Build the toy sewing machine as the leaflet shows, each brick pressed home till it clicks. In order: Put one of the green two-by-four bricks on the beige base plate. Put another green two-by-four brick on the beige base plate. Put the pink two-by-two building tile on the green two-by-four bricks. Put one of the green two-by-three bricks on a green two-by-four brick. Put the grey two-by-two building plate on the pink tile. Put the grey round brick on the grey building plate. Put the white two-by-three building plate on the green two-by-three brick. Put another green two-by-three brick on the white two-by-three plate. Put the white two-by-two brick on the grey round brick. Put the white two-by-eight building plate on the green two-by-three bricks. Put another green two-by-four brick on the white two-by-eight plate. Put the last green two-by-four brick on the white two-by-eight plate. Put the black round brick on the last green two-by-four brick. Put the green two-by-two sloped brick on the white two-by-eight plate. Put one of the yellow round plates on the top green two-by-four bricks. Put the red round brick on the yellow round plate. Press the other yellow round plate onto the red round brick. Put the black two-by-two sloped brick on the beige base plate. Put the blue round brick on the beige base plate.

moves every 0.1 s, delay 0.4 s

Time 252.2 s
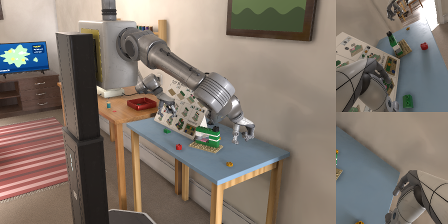C518 R590643570500600500584500555028t515520622i517581623m507547580r489543571e540561481 L501648676500600500410500544029t515480622i516418623m507453580r489457571e428550740

R501501496 L499514500500512500500
R499500499 L499512500500508500500
L499510500500505500500
L498508500
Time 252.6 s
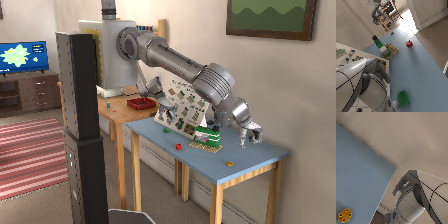C518 R595643561500600500583500556028t515520622i517581623m507547580r489543571e539553477 L502656676500600500424500565029t515480622i516418623m507453580r489457571e434550739

hold
L499502500
hold
hold
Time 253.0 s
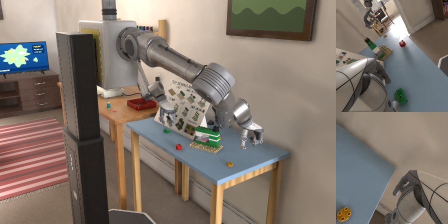C518 R595643560500600500583500556028t515520622i517581623m507547580r489543571e538553476 L502660676500600500431500573029t515480622i516418623m507453580r489457571e438552738

L499507501t500498500i500503501
L499514502t501496500i501504501
L499518502i501505500
L499517501i501505500
L499515500t501496500i501505500
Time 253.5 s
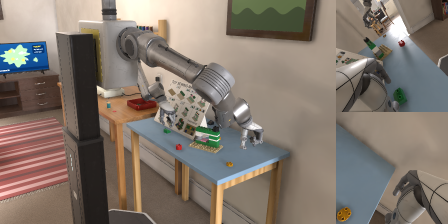C518 R595643560500600500583500556028t515520622i517581623m507547580r489543571e538553476 L502661676500600500431500573029t515480622i516418623m507453580r489457571e438553738

L499511500t501496500i500505500
Lt501495500i500505500
Lt501495500i500505500
Lt500499500i500501500
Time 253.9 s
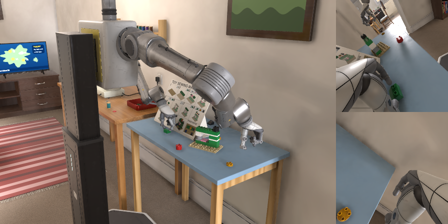C518 R595643560500600500583500556028t515520622i517581623m507547580r489543571e538553476 L502667676500600500431500573023t515477622i517423624m507453580r489457571e438558736

Lt501491497i502509496m500500499r500500499
Lt501483494i503517492m500500496r500500497
Lt502477492i504522489
L499500500t502478493m500500497r500500497
L499493500t502477493i504522490m500500497r500500497
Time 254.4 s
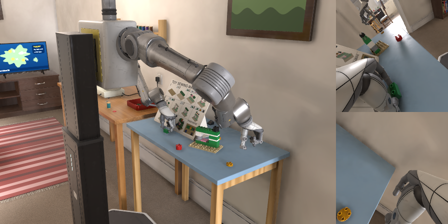C518 R595643560500600500583500556028t515520622i517581623m507547580r489543571e538553476 L502669676500600500431500573016t516473623i518428624m507453580r489457571e437560735

L499484500t502477493m500500497r500500497
L499475500500494500500t502477493m500500497r500500497
L499469500500487500500t502477492m500500497r500499497
L499463500500483500500t502477492m500500497r500499497
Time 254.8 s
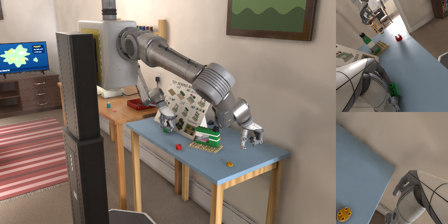C518 R595643560500600500583500556028t515520622i517581623m507547580r489543571e538553476 L502669676500600500431500573014t516471621i518430623m507453576r489457568e437560735

L498461500500482500500t502477492m500500497r500499497
L499460500500481500500t502477492m500499497r500499498
L499459500500480500500t502477492e488479506
L500459499500480500500t501477492m500499498r500498499e491478506
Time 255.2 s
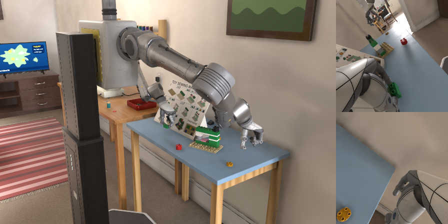C518 R595644560500600500583500556028t515520622i517581623m507547580r489543571e538553476 L502660676500600500425500567014t516471622i518430623m507453572r489456564e435554738

L502459497500481499500t501477492e496479504
L506462493500481499500t501477492
L511465489500481500500t501477492
L519474482500481500500t501477492
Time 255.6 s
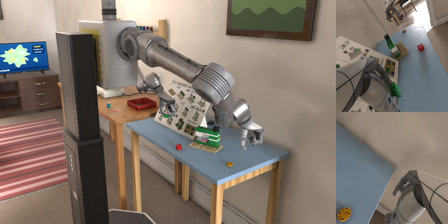C518 R595643560500600500583500556028t515520622i517581623m507547580r489543571e538553476 L502643676499600500410499544014t516471622i518430623m507452569r489455561e429546741

L525481477501481500500t501477492e544505490
L528490473501481500500t501477492e553512484
L530495472501480500500t501477492e556516479
L530499471500480500500t501477492e555519474
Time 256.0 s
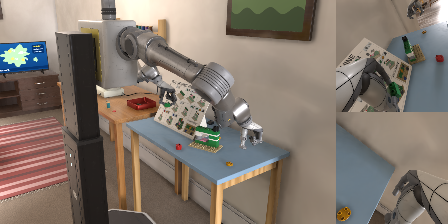C518 R595643560500600500583500556028t515520622i517581623m507547580r489543571e538553476 L504627674500600499402500518014t516471622i518430623m507452567r489453560e429540742

L530500471500481500500t501477492e553519470
L530501471501481500500t501477492i504522489e551518467
L530501471501480499500t501477492e549517463
L530501471501480499500t501477492e545516461
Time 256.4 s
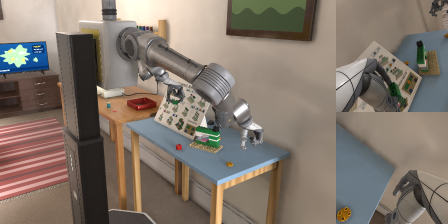C518 R595644560500600500583500556028t515520622i517581623m507547580r489543571e538553476 L515621664500600500400500490014t516471622i518430623m507452567r489453560e448546736

L530502471500481499500t501477492e541516459
L530505471500481500500t501477492e537516458
L528509473500481500500t501477492e533518455
L525517476501481499500t501477492e526520456
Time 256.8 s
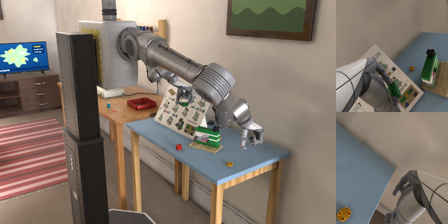C518 R595643560500600500583500556028t515520622i517581623m507547580r489543571e538553476 L528621652499600500407499463014t516471622i518430623m507452567r489453560e469554723

L521525480501481499500t501477492e519523458
L514530486500482499500t501477492e512523464
L508531492500484499500t501477492
L503529497500487499500t501477492
